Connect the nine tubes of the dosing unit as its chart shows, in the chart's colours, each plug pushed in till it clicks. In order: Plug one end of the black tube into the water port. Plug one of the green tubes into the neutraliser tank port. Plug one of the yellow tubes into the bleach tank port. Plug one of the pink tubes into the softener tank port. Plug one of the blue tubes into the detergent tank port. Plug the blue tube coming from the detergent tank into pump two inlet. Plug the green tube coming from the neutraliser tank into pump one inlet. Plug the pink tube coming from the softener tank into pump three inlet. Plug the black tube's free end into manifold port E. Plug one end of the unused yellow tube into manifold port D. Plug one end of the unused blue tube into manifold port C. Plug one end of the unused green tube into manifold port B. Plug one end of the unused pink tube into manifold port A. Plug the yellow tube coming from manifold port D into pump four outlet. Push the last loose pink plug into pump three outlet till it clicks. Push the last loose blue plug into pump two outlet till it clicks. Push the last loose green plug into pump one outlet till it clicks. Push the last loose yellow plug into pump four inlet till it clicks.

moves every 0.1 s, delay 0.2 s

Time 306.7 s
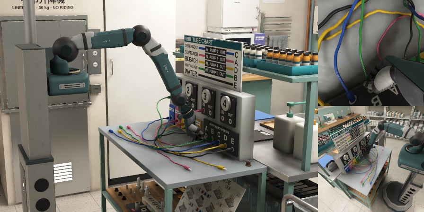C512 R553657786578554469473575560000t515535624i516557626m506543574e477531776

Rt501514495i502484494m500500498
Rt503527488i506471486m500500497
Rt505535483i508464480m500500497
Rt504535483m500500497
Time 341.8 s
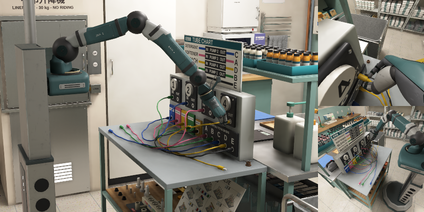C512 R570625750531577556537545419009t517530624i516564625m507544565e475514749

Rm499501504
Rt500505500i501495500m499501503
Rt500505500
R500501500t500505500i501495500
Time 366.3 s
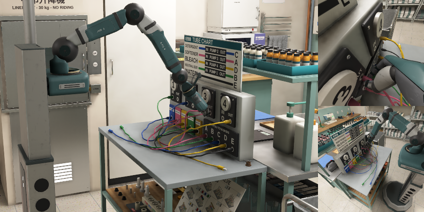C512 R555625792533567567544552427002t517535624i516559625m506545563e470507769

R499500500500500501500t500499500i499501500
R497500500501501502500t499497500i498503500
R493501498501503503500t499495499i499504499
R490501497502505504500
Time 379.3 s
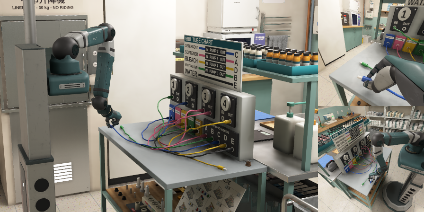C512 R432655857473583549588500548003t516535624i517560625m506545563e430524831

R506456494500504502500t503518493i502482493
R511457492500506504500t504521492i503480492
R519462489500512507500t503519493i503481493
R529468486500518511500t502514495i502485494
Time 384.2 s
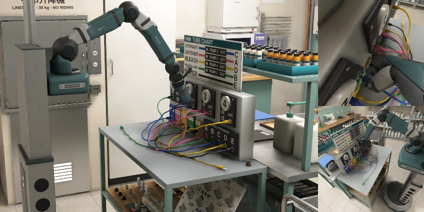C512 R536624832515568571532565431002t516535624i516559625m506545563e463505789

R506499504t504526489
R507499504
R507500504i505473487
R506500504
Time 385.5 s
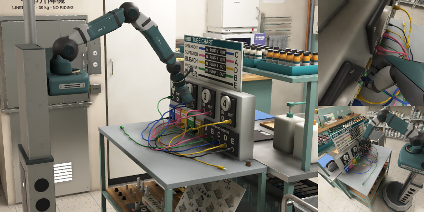C512 R537624833516568572532565431004t516534624i516561625m506545563e463505789

R489502497503504497500
R489502497503504497500t500497500i500501500m500500502
R491502498503503498500m500499506
Ri499500500m500499504
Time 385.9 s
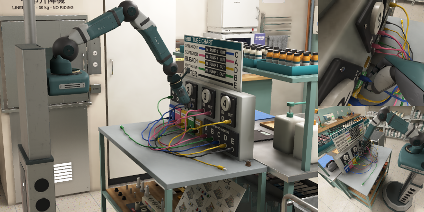C512 R534625832522564573531567432009t516531624i516564625m506545563e462503789

R499500499i499501500m500499506
Rm500501504
Rm500501504
R500500500t499505500i500495500m500500505
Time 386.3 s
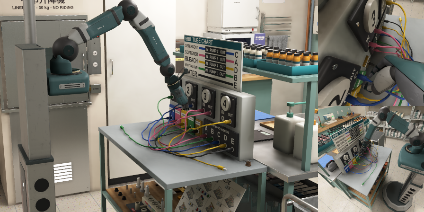C512 R533625831523563574530567433010t516530624i515565625m506544570e462502789

R500501501
R500502501t500505500i501495500
Rt500504500i500495500
Rt500504500i500495500
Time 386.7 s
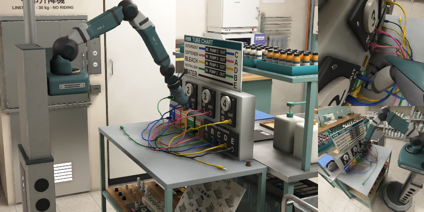C512 R533625832523563574530567433003t515534624i516560625m506543574e462503789

Rt500504500i501495500
Rt500501499i500498499
Rt502515495i503484494m500500498
Rt503528488i505472487m500500497
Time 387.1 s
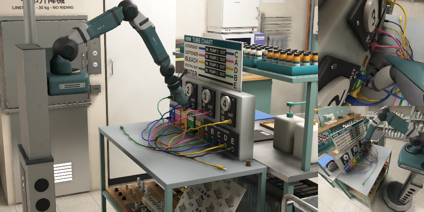C512 R532626831523563574530567433000t515536625i516557626m506543575e462503789

Rt504536482i507465480m500500497
Rt504535482m500500497
Rm500500497
Rm500500497
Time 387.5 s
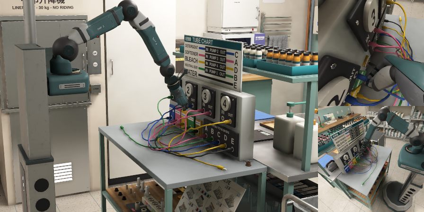C512 R532626831523563574530567433000t515538624i516555625m507543571e462503789

Rm500500497
R502500501m500500497
R503499501
R506498503m500500497
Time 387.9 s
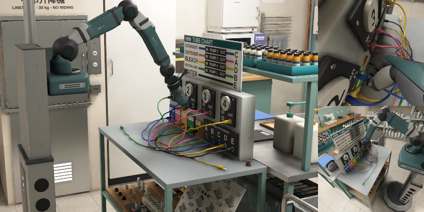C512 R532626831523563574530567433000t515538624i516556626m507544567e462503789

R508498505
R510497507
R511497508m500501498
R513496509
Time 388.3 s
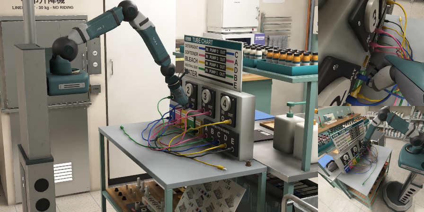C512 R533625832523564574530567432000t514539624i516556626m507544565e462504789

R515496510501499498500
R516495511
R515495511
R513496511
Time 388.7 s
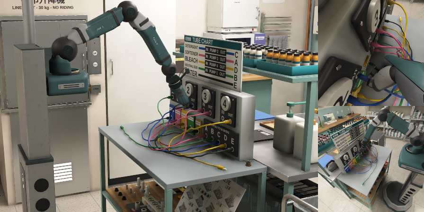C512 R534625832522564573529567432000t513540623i516557626m507545563e462504789

hold
R512496511
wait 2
R505499504
R499502499501500497500
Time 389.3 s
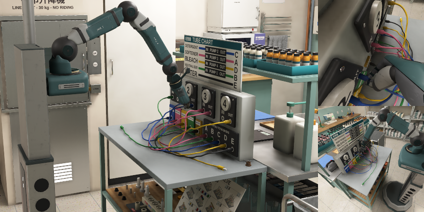C512 R535625833522565573529567432000t513541623i516558626m507545563e462504789

R498503498
hold
hold
R499501500500500500500
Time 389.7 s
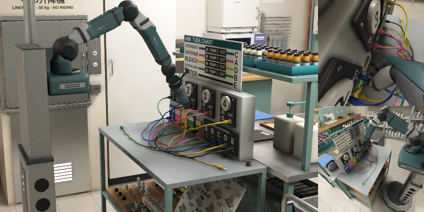C512 R534625832523563574530567433000t514540624i516557626m507545563e462503789

Ri507465480
Rt504523489i505474487m500500502
Rt502504497i501493496m500498504
Rt501491500i499507499m500499509
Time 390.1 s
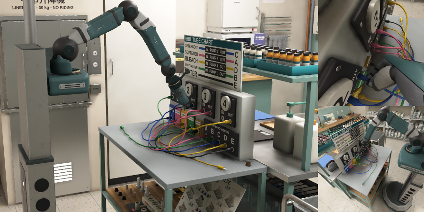C512 R534625832523563574530567433000t514540624i516557626m507545563e462503789

Rt501490501i499509500
Rt500490501i499510501m499500505
Rt500495501i500505501
R501500500i500501500m500500502
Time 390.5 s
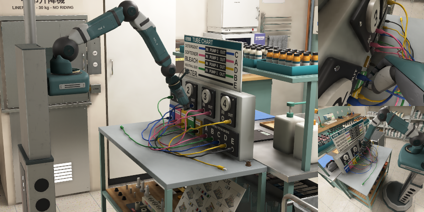C512 R534625832523563574530567433009t515530624i515564625m507543572e462503789

R501499499
R499494494500501500500t500501500
R497487488500502500500
R493480486
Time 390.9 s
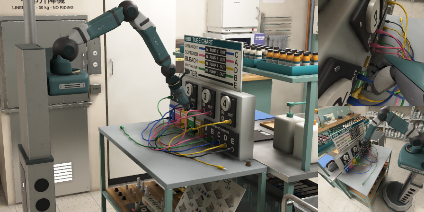C512 R534625831523563574530567433012t515528625i515565625m506543574e462502788

R486476486
R474474488500498499500
R463475493499494497500
R454490507497484493500
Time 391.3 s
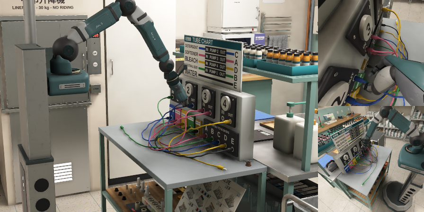C512 R530617826525563573529567432011t515529624i515565625m507543574e456492784

R449507522496475489500
R448515533495470485500
R449513536495468484500
R448510536495468483500
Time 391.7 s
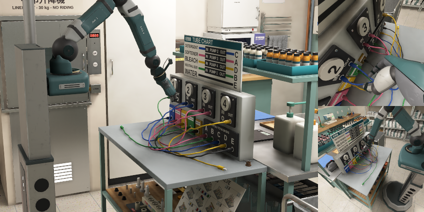C512 R507615832511564576559557443011t515529624i515565625m507543574e449487788

R448508536495468483500
R448508537495468482500
R449509537495469482500
R448511537496469481500
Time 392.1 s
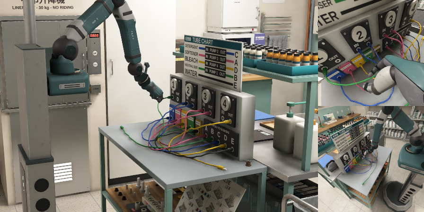C512 R488619843495569572588537470011t515529624i515565625m507543574e445490798

R448514537497470481500
R454521533498475485500
R462529527499482490500
R472536519500488494500
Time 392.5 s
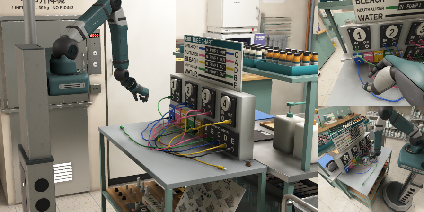C512 R465625858484576563599509514011t515529624i515565625m507543574e439497811

R480540514500492496500
R485542510500494497500
R488541509500495498500
R487539509500496499500
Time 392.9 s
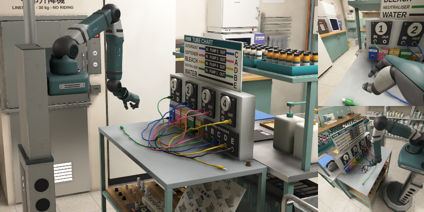C512 R456639864481578560596502527011t515529624i515565625m507543574e439514822

R485534509501496499500
R486526509501496499500
R488517508500496500500
R493508504
